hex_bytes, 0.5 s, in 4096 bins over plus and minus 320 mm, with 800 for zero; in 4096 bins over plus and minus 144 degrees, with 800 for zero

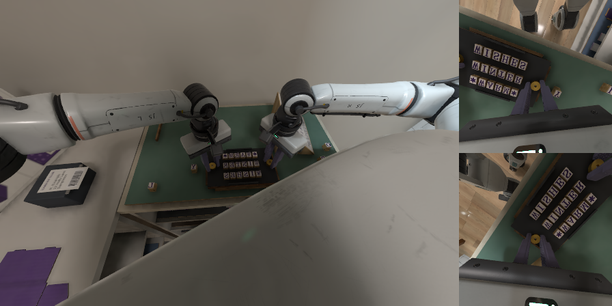R 144 462 285, 0 100 0, -56 0 83, 23. L -61 461 270, 0 100 0, -84 0 -54, 25. Base. Head -28 55. Camera 510, 0 82 57, 100 0 0

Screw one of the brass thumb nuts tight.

80080080080180091BFF68008008037FF80091CE1C800800800800800
